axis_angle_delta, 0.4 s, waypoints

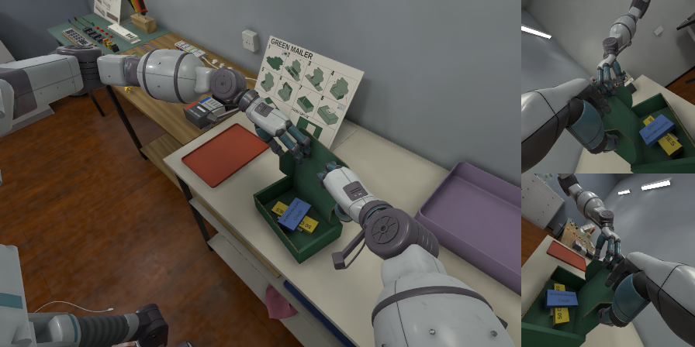R 647 -116 195, 28 39 -88, 22 86 45, 53, tips 21 20 154, 30 94 155, 6 94 155. L 655 57 199, 25 -41 -88, -15 88 -45, 53, tips 22 -21 153, 30 -94 155, 6 -94 154. Base. Camera 295 -381 778, 33 57 -75, 81 -58 -7

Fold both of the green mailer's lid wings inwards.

right position: -0.3 1.7 0.4; rotation: 0.94 -0.35 -0.01 12.4; gripper: 5.0; thumb: 0.3 0.5 -0.1; middle: -0.1 0.1 -0.1
left position: -0.3 -1.5 0.4; rotation: -0.96 -0.29 0.02 12.2; gripper: 5.0; thumb: 0.2 -0.4 -0.1; middle: 0.0 0.0 0.0
base: 0.0 0.0 0.0
